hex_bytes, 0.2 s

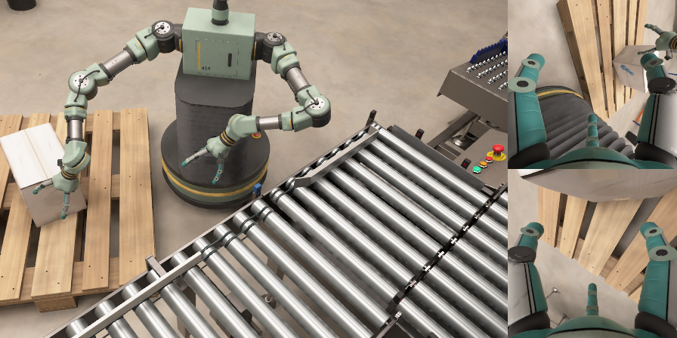R -641 1400 1091, -45 89 -9, 89 45 0, 142, tips 0 -82 146, 71 40 146, -71 41 146. L -95 1247 1169, -60 78 -16, -64 -60 -48, 142, tips 0 82 146, 71 -41 146, -72 -41 146. Camera 1788, 6 73 68, 100 -9 0

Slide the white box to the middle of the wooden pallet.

7957996C18008008010008008008008008008008008008007FF80180180080080000B800800800800800800800800800
